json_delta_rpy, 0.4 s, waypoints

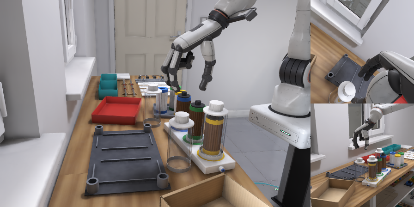R 629 103 282, -1 0 -100, 98 -21 -1, 62, tips 22 25 177, 33 108 178, 8 109 178, -14 57 94, -31 56 85. Base. Camera 1004 760 484, -35 -87 -33, -93 37 3

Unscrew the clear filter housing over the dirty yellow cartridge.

{"arm": {"position": {"x": -22.6, "y": 2.1, "z": 0.7}, "rotation": {"roll": -0.8, "pitch": -0.1, "yaw": -29.9}, "grip": 0.45, "thumb": {"thumb_x": -0.1, "thumb_y": 0.2, "thumb_z": 0.0}, "ring": {"ring_x": -0.1, "ring_y": 0.0, "ring_z": 0.0}, "little": {"little_x": 0.3, "little_y": 0.0, "little_z": 0.2}}, "base": {"forward": 0.0, "left": -0.1, "turn_left": 0.0}}
